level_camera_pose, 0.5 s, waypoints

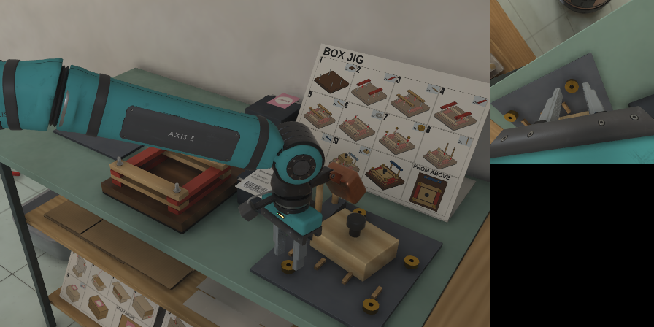R 76 683 748, 0 100 0, -61 0 79, 40. Base. Camera 730, 0 54 84, 100 1 0
R519671437500600500439500579040 B500500500

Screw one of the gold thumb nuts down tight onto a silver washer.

R519677437
